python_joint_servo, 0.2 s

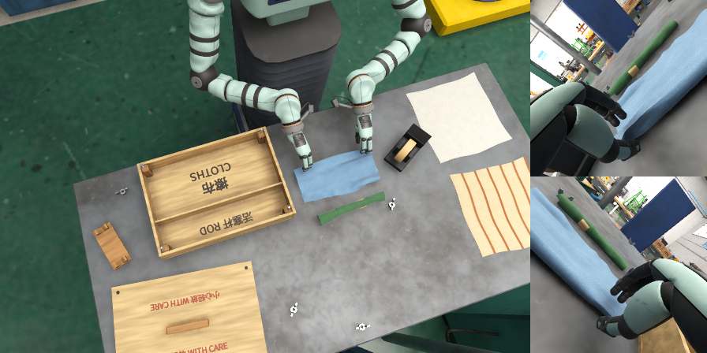R joints 18 20 -40 107 8 -79 74, 469 -94 885, 29 1 -96, 96 3 29, 30, tips 13 18 104, 18 61 105, 3 60 105. L joints 30 33 -55 107 15 -82 93, 474 101 886, 29 -1 -96, -96 5 -29, 30, tips 13 -18 104, 17 -61 105, 3 -60 105. Torso joints 338. Base. Camera 849 -361 2091, -29 10 -95, 31 95 1
right.servo_j([0.309, 0.354, -0.700, 1.864, 0.135, -1.376, 1.293])
right.gripper.move(0.030)
right.move_thumb(0.013, 0.018, 0.104)
right.move_index(0.018, 0.061, 0.105)
right.move_middle(0.003, 0.060, 0.105)
left.servo_j([0.523, 0.574, -0.963, 1.869, 0.263, -1.424, 1.618])
left.gripper.move(0.030)
left.move_thumb(0.013, -0.018, 0.104)
left.move_index(0.017, -0.061, 0.105)
left.move_middle(0.003, -0.060, 0.105)
torso.move(0.338)
base.move(0.000, 0.000, 0.000)

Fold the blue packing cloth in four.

right.servo_j([0.319, 0.340, -0.669, 1.930, 0.238, -1.504, 1.273])
right.move_middle(0.003, 0.061, 0.105)
left.servo_j([0.527, 0.577, -0.920, 1.935, 0.370, -1.518, 1.592])
left.move_index(0.018, -0.062, 0.106)
